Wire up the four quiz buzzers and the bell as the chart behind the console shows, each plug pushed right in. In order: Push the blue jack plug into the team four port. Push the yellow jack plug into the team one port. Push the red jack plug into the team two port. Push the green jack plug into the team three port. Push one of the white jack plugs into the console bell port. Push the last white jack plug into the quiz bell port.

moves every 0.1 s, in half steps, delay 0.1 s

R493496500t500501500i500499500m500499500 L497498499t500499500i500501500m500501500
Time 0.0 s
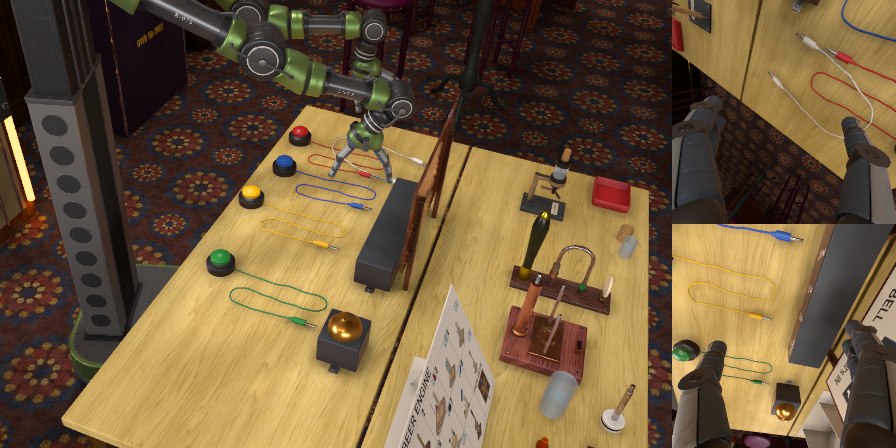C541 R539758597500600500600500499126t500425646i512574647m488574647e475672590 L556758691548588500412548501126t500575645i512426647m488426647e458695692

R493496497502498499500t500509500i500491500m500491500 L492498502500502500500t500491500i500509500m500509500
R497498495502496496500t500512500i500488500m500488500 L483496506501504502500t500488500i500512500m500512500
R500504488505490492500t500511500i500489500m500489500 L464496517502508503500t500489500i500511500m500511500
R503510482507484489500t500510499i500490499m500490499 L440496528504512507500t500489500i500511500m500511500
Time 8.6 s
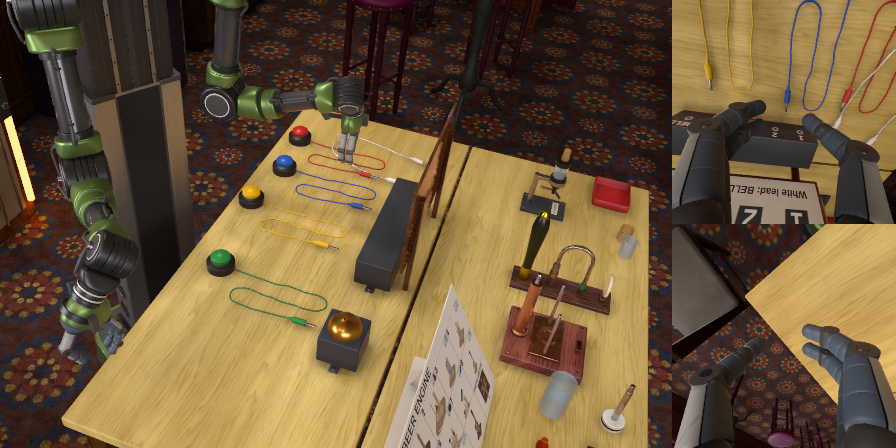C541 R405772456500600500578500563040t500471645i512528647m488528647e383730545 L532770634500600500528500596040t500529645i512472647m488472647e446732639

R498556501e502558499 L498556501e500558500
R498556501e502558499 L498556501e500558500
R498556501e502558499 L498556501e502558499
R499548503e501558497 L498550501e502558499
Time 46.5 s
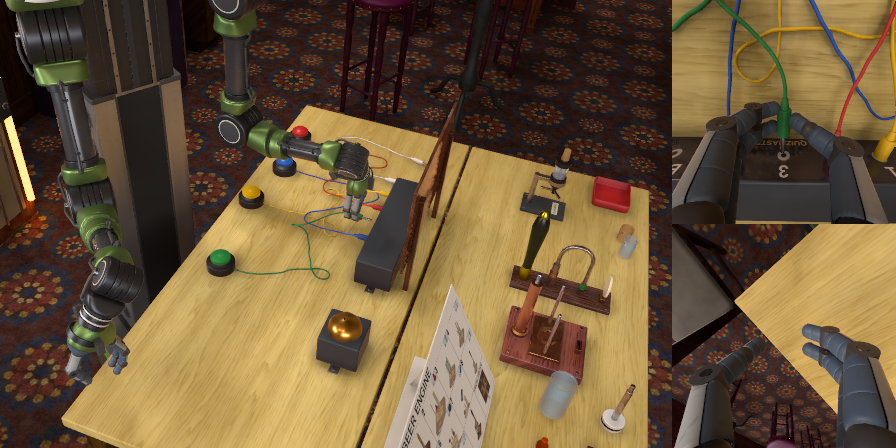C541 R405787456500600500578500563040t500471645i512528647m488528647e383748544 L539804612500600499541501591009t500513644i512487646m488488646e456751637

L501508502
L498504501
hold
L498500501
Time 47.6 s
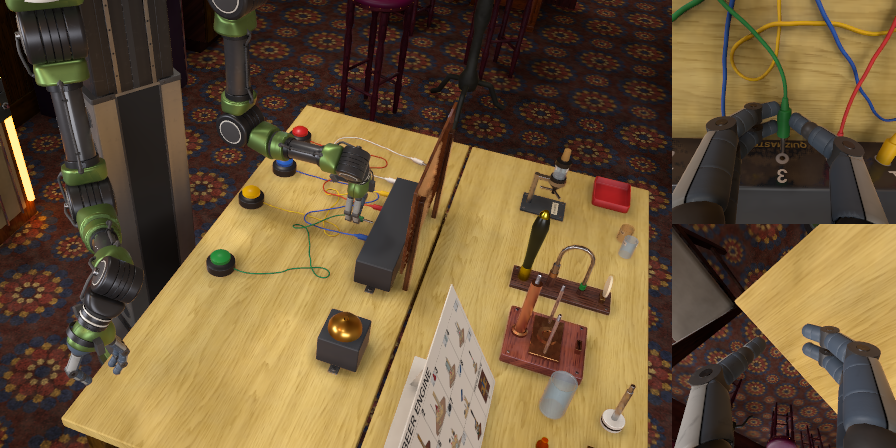C541 R405787456500600500578500563040t500471645i512528647m488528647e383748544 L540805611500600500540500592009t500513644i512487646m488488646e457751637

L522498494500498500500
L522498494
L524498493
L527498490
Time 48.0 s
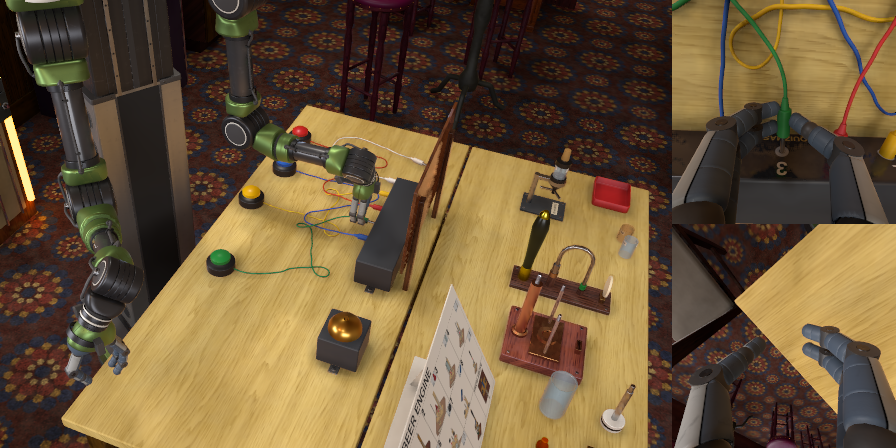C541 R405787456500600500578500563040t500471645i512528647m488528647e383748544 L544805610499600500538500592009t500513644i512487646m488488646e461751634

L533498489
L536500490
L539498488
L539498488
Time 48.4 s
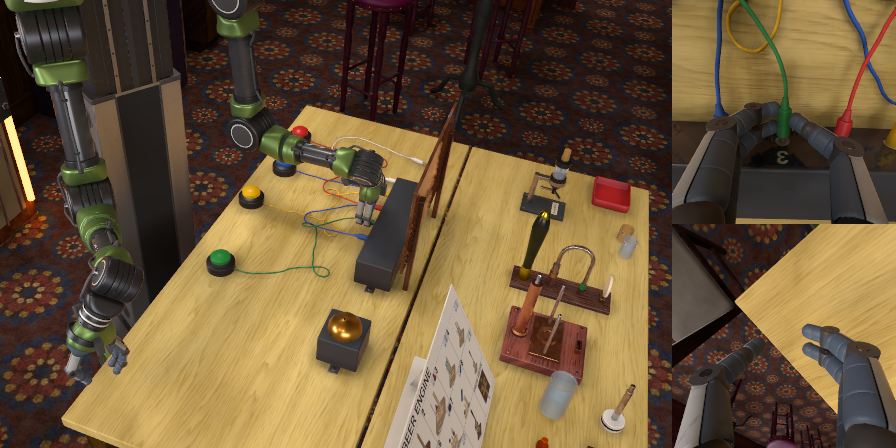C541 R405787456500600500578500563040t500471645i512528647m488528647e383748544 L548806608498600500538500592009t500513644i512487646m488488646e466751632

L538496489
L528498492
L516498495t500470482i500526487m500526487
L509498499
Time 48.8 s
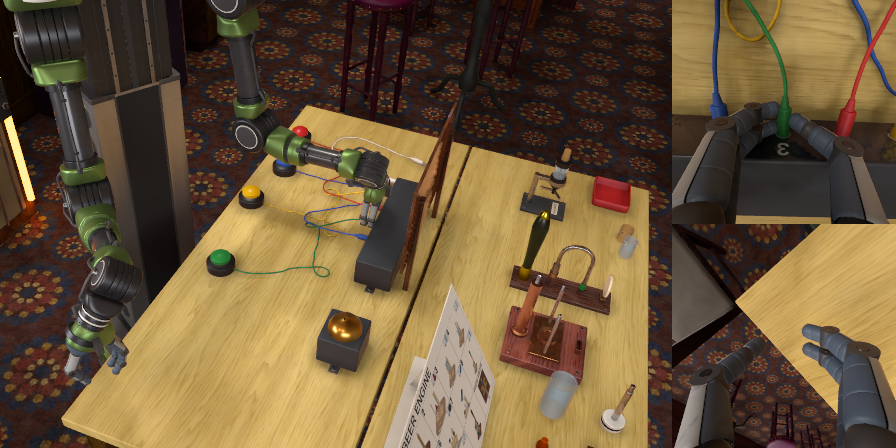C541 R404787456500600500578500563040t500471645i512528647m488528647e383748544 L550806607498600501538500592009t500513644i512487646m488488646e469750630

L503498501
L497498502
hold
hold
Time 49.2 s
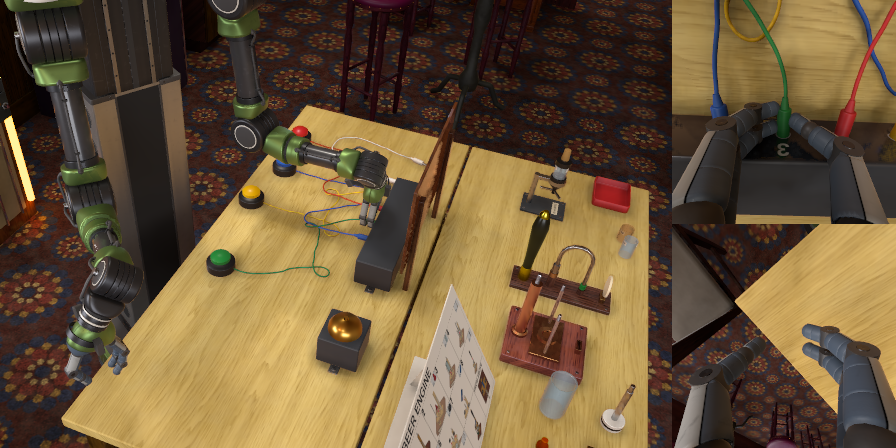C541 R405787456500600500578500563040t500471645i512528647m488528647e383748544 L550806608499600500538500592009t500513644i512487646m488488646e468750631

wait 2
Lt500484492i500514494m500514494
Lt500501500i500501500m500501500
Lt500501500i500499500m500499500
Lt500502500i500497500m500497500
Lt500503500i500496500m500496500
hold
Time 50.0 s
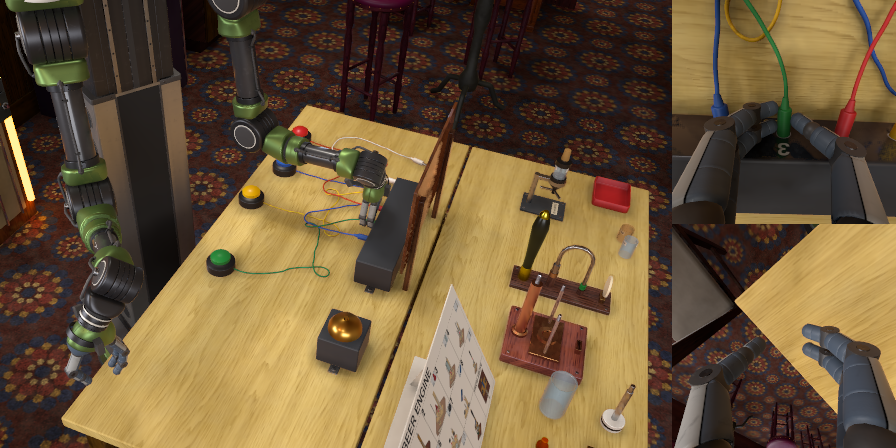C541 R405787456500600500578500563040t500471645i512528647m488528647e383748544 L550805607499600500538500592014t500516644i512484647m488485647e467750631

hold
Li500498500m500497500
L495494503t500508501i500492500m500491500
L493488504t500510501i500490500m500490500
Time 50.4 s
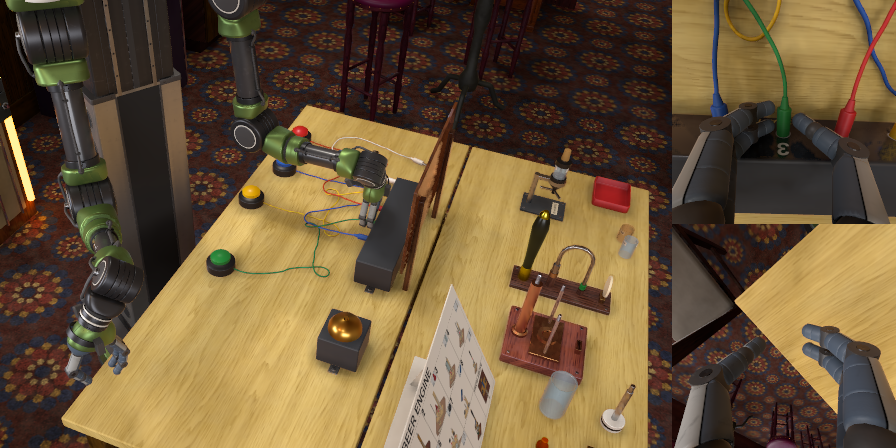C541 R405787456500600500578500563040t500471645i512528647m488528647e383748544 L550805608499600500538500592020t500519644i512481647m488482647e467750631

L488474512t500509501
L483458522
L488450545m500498500
L501454574500502500500t500501500
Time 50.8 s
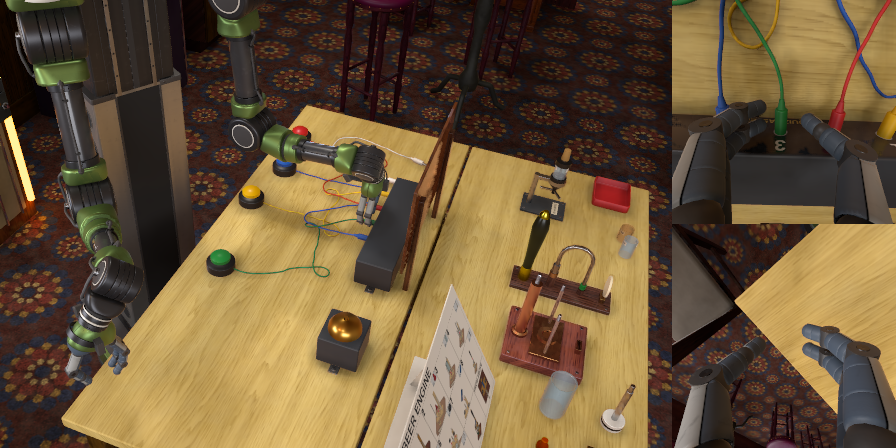C541 R405787456500600500578500563040t500471645i512528647m488528647e383748544 L548800610499600500538500592039t500528646i512472647m488473647e464751633

L518468599500504500500
L533484616500506500500
L545496623502506499500
L550502627502508499500
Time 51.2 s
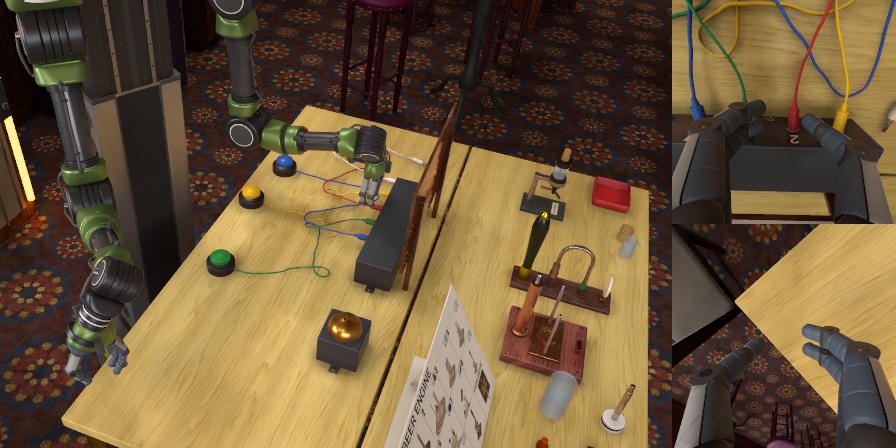C541 R405787456500600500578500563040t500471645i512528647m488528647e383748544 L551796624499600500540501592040t500529646i512472647m488472647e463751634

L551504626502508499500
L552506627502508499500
L551506626501508497500
L550506624501508497500
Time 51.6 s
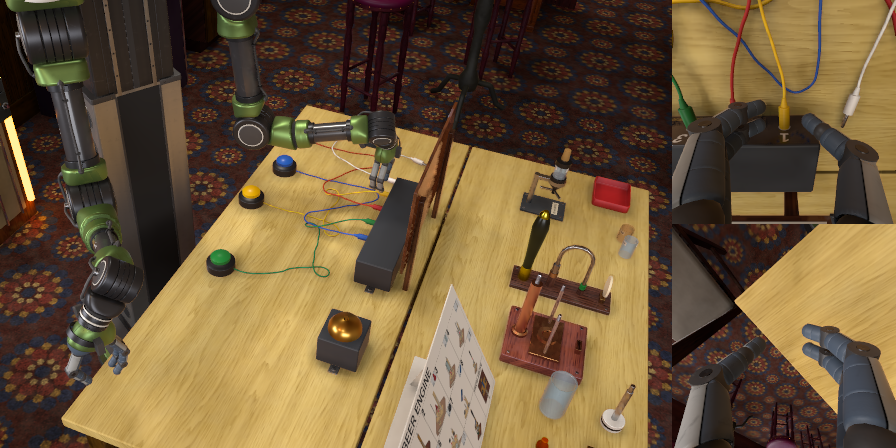C541 R405787456500600500578500563040t500471645i512528647m488528647e383748544 L560797644499600500544501590040t500529646i512472647m488472647e466751635

L548504616501508497500
L541504602
L532504579502504499500
L522502555
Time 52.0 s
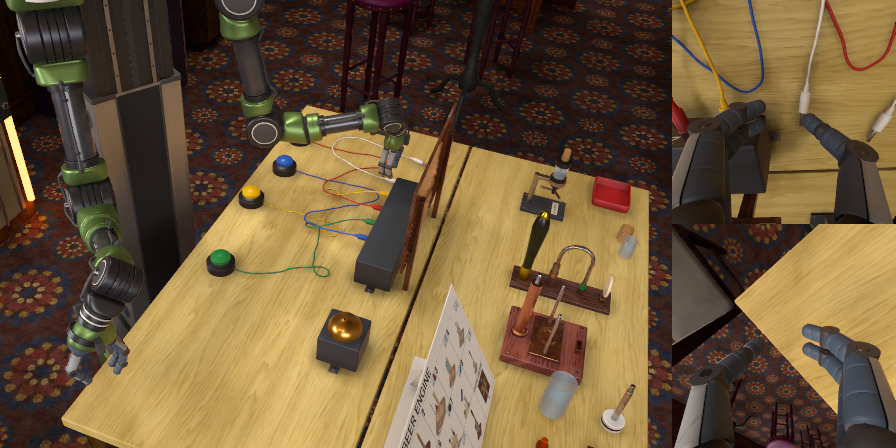C541 R405787456500600500578500563040t500471645i512528647m488528647e383748544 L568798662500600499548501588040t500529646i512472647m488472647e473750637

L512500535502502499500
hold
L502498511
hold
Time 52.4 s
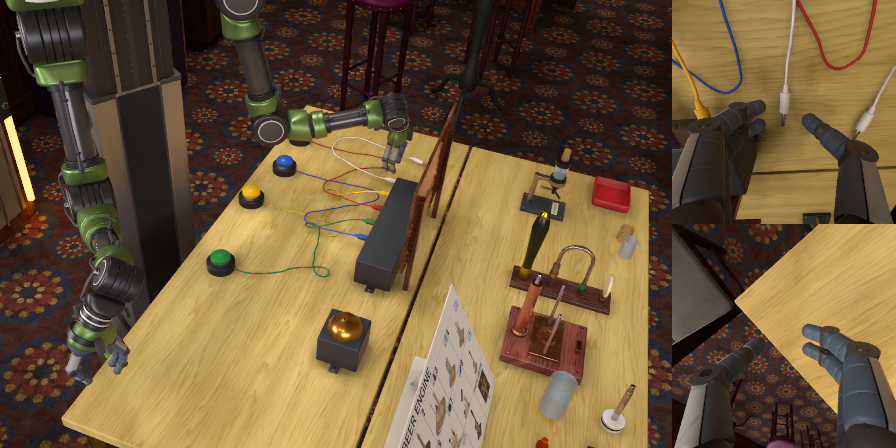C541 R405787456500600500578500563040t500471645i512528647m488528647e383748544 L570799667500600500548500587040t500529646i512472647m488472647e476749639

hold
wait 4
L496498498
hold
hold
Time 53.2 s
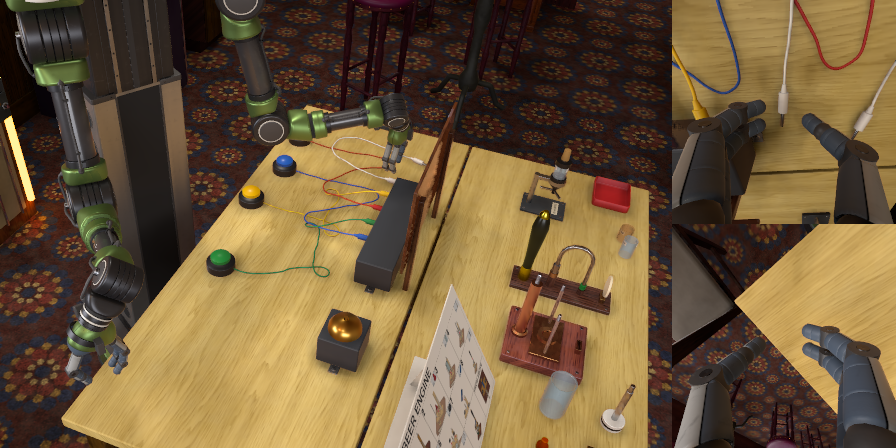C541 R405787456500600500578500563040t500471645i512528647m488528647e383748544 L570799668500600500549500587040t500529646i512472647m488472647e476749639

hold
hold
L498508501t500495500i500506500m500505500
L497522499
L496544498t500495500m500505500
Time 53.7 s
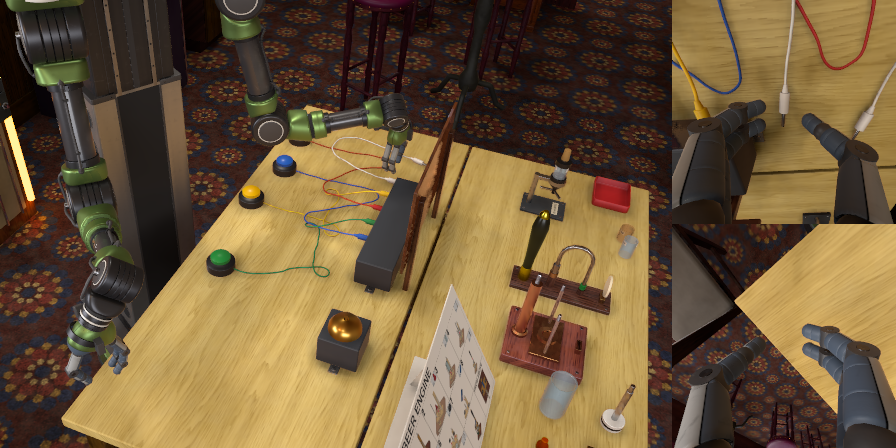C541 R405787456500600500578500563040t500471645i512528647m488528647e383748544 L570799667500600500549500587036t500527646i512474647m488474647e476749639

L496562498t500496499i500503499m500504499
L496564498t500488496i500509497m500509497
L496560498t500496499i500504499m500503499
L497546499t500489496i500510497m500509497
